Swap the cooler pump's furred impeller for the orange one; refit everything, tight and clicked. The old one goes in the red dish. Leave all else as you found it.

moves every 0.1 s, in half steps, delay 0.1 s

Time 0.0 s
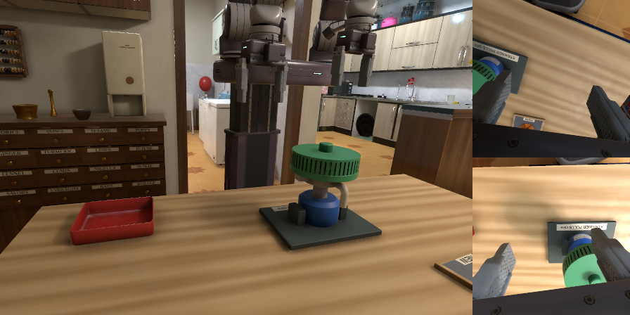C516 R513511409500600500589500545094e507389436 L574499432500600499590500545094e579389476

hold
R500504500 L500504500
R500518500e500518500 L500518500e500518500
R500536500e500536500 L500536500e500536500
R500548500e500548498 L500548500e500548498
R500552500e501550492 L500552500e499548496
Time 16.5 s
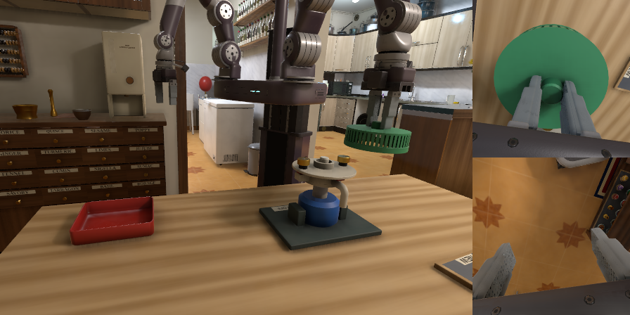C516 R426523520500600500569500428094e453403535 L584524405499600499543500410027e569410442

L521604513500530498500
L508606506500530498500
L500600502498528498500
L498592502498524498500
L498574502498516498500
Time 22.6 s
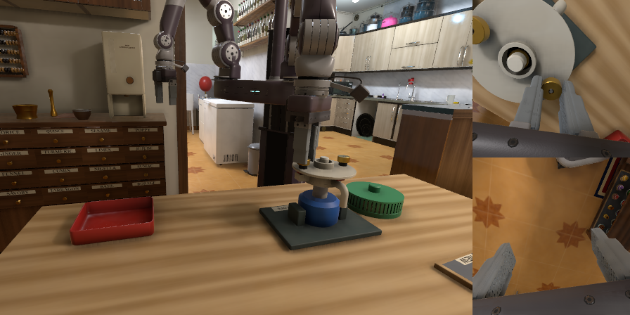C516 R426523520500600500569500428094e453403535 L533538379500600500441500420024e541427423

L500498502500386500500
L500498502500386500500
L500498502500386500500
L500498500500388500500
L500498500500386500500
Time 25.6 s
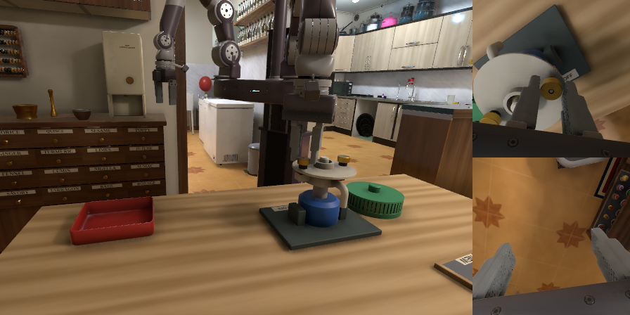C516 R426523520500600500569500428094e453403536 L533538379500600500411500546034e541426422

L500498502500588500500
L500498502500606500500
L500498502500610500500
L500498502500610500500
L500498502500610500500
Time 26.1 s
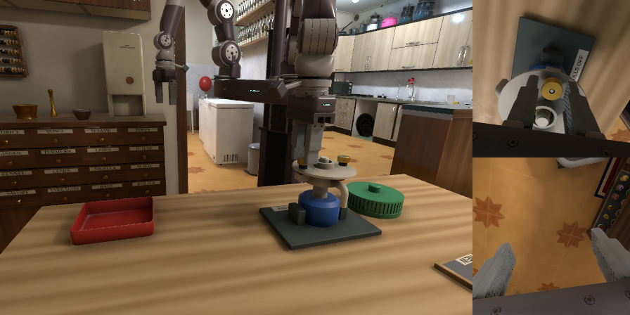C516 R426523520500600500569500428094e453403536 L533538378500600500473500596033e540426422

L500498504500610500500
L500498504500608500500
L502498502500608500500
L502498502502610500500
L500498502502610500500
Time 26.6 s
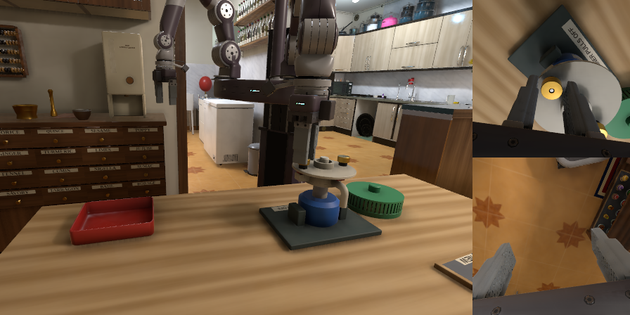C516 R426523520500600500569500428094e453403536 L533538378500600499566500576033e540426422

L500498502500610500500
L500498502500610500500
L500498502500610500500
L500498502500610500500
L500498502500610500500
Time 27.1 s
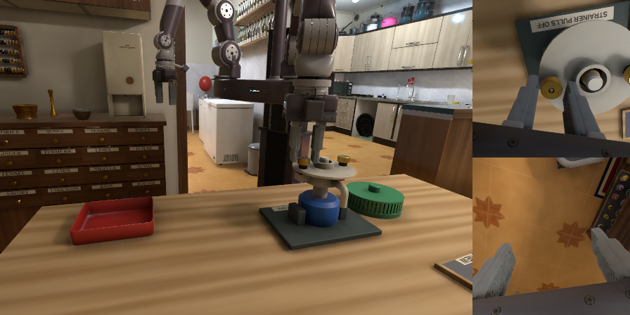C516 R426523520500600500569500428094e453403536 L533538379500600500599500486033e540427422

L500498502500610500500
L500498502500610500500
L502498502500610500500
L502498502500610500500
L500498502500610500500
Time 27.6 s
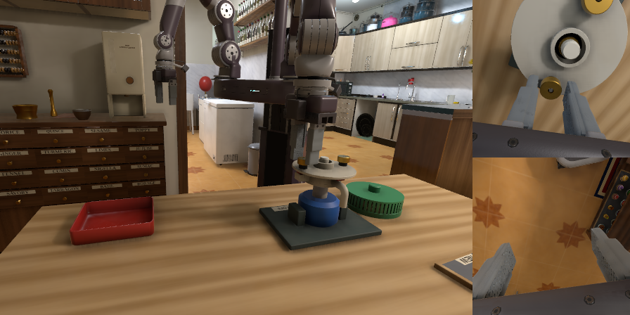C516 R426523520500600500569500428094e453403536 L533538378500600500542500409033e540427422

L500496502500610500500
L500496502500610500500
L500498502500600500467
L500498504500560500500
L500498500500508500500
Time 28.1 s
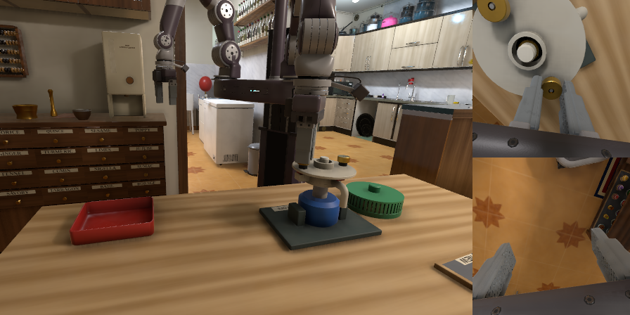C516 R426523520500600500569500428094e453403536 L533538379500600500452500412024e540427422

L500498502498452500500
L500498502498412500500
L500498502500392500500
L500498502500390500500
L500498502500390500500
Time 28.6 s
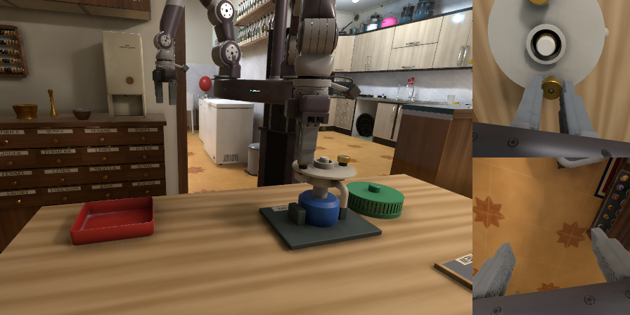C516 R426523520500600500569500428094e453403536 L533538379500600500510500401024e540427423

L500498502500390500500
L500498502500390500500
L500498502498390500500
L500498502498390500500
L500498502500390500500
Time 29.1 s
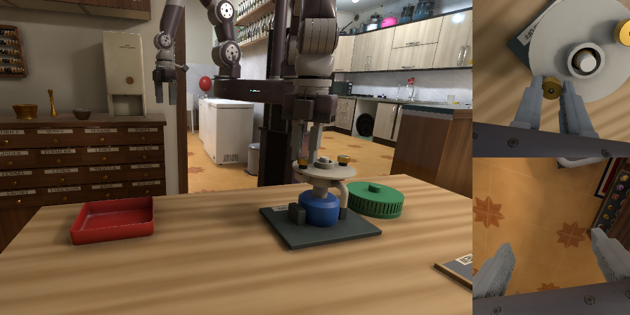C516 R426523520500600500569500428094e453403536 L533538379500600500589500454024e541427423

L500498502500390500500
L500498502500390500500
L500498502500390500500
L500498502500390500500
L500498502500390500500
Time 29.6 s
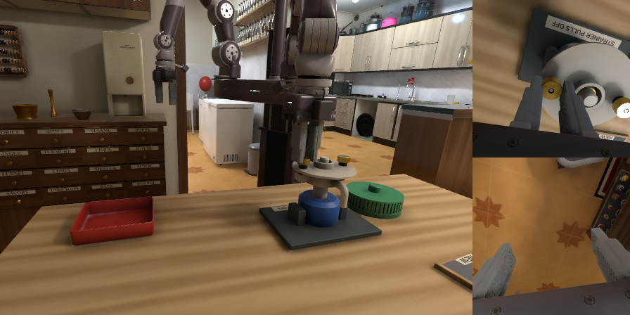C516 R426523520500600500569500428094e453403536 L533538379500600500587500550024e541427423

L500498502500392500500
L500498502500390500500
L500498502500390500500
L500498502500390500500
L500498502500390500500
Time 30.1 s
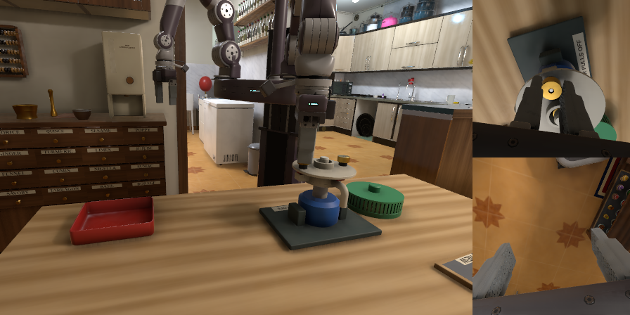C516 R426523520500600500569500428094e453403536 L533538379500600500506500600024e541427423

L500498502500390500500
L500498502500390500500
L500498502500390500500
L500498502500398500500
L500498502500434500500
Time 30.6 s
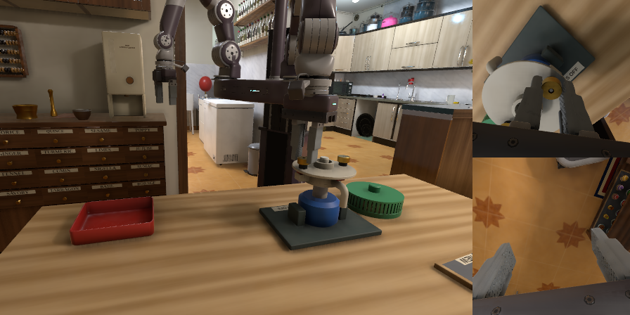C516 R426523520500600500569500428094e453403536 L533538379500600499420500560024e541427423

hold
L500498502500496500500
hold
hold
L500498502500506500510
L500498502502518500509
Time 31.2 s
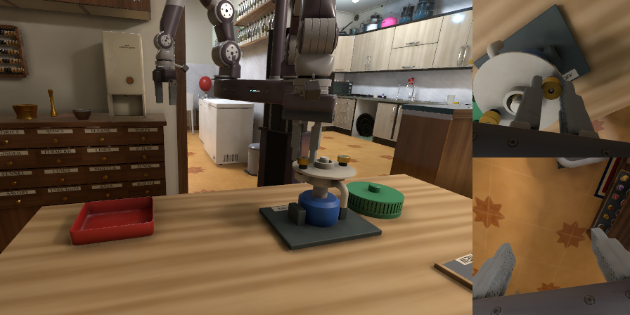C516 R426523520500600500569500428094e453403536 L533538379500600499410500543024e541427423

L500498502502552500500
L500498500500588500500
L500498502500606500500
L502498502500610502500
L502498502500610502500
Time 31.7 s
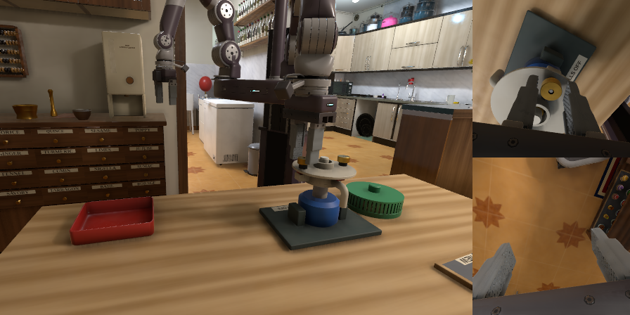C516 R426523520500600500569500428094e453403536 L533538379500600500454500589033e540427423

L500498502500610500500
L500498502500610500500
L500498502500610500500
L500498502500610502500
L500498504500610502500
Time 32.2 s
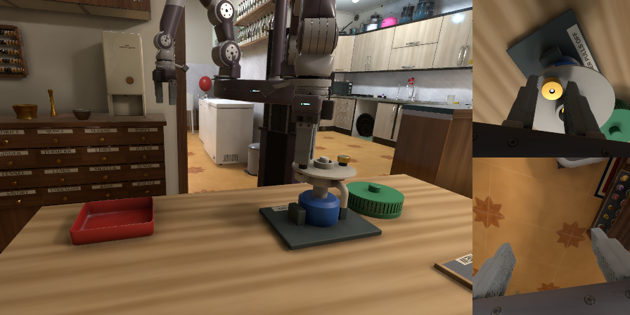C516 R426523520500600500569500428094e453403536 L533538378500600500550500587033e540427423

L502498504500610500500
L502498502500608500500
L500498502500610500500
L500498502500610500500
L500498502500610500500
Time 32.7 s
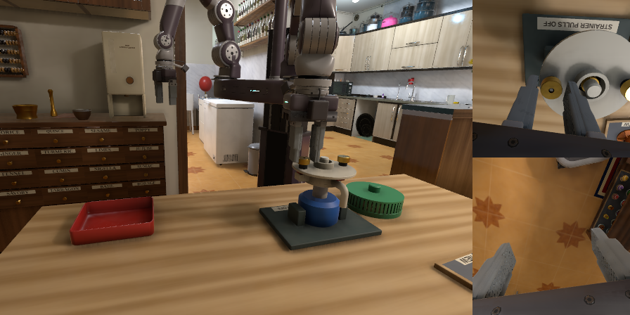C516 R426523520500600500569500428094e453403536 L533538379500600500600500505033e541427423

L500498502500610500500
L500498502500610500500
L500498502500610500500
Re502500500 L502498502500610500500e500496494
L502498504500610500500
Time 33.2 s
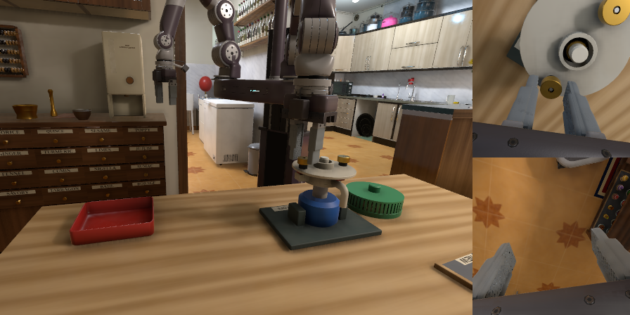C516 R426523520500600500569500428094e453403536 L533538378500600500559500419033e540427423

L500498502500610500500
L500498502500608500500
L500498502500608500500
L500498502500602500467
L500498502500560500500
